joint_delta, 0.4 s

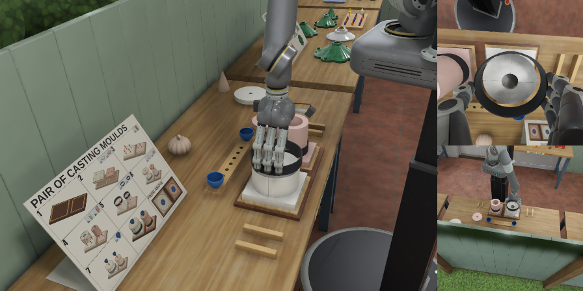R joints -37 44 23 127 -61 22 -4, 271 344 980, 0 1 -100, -27 96 1, 143, tips 0 -83 177, 30 79 179, 0 83 178, -30 78 180. Torso joints 980. Base. Camera -223 1162 1619, 55 -63 -54, -78 -62 -7

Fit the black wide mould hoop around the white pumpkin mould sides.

R491506491495495500506485t500513503i500495501m500486503r500495501 B500500500
